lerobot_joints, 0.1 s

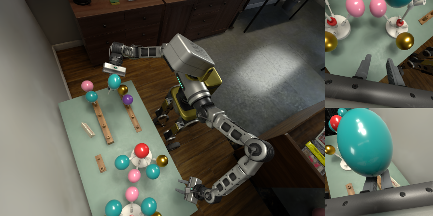R joints 55 34 -25 113 78 -80 -28, 483 -80 444, 42 74 -53, 90 -27 34, 10. L joints 13 127 -65 105 -2 42 71, 277 504 259, 41 -37 -84, -67 -74 0, 36. Torso joints 481. Base. Camera 508 417 1207, -29 -36 -89, -92 35 16
{"right_j1.pos": 54.6, "right_j2.pos": 34.4, "right_j3.pos": -25.0, "right_j4.pos": 113.4, "right_j5.pos": 78.1, "right_j6.pos": -79.7, "right_j7.pos": -28.0, "right_grip.pos": 9, "left_j1.pos": 12.8, "left_j2.pos": 127.4, "left_j3.pos": -64.7, "left_j4.pos": 105.3, "left_j5.pos": -1.8, "left_j6.pos": 41.9, "left_j7.pos": 71.1, "left_grip.pos": 33, "t1.pos": 480.9, "forward.pos": 0.0, "left.pos": 0.0, "turn_left.pos": 0.0}

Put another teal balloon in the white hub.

{"right_j1.pos": 60.4, "right_j2.pos": 28.2, "right_j3.pos": -29.0, "right_j4.pos": 113.4, "right_j5.pos": 74.0, "right_j6.pos": -79.7, "right_j7.pos": -21.7, "right_grip.pos": 0, "left_j1.pos": 12.9, "left_j2.pos": 127.4, "left_j3.pos": -64.7, "left_j4.pos": 105.3, "left_j5.pos": -1.8, "left_j6.pos": 42.0, "left_j7.pos": 71.1, "left_grip.pos": 33, "t1.pos": 480.8, "forward.pos": -0.1, "left.pos": 0.0, "turn_left.pos": 0.0}
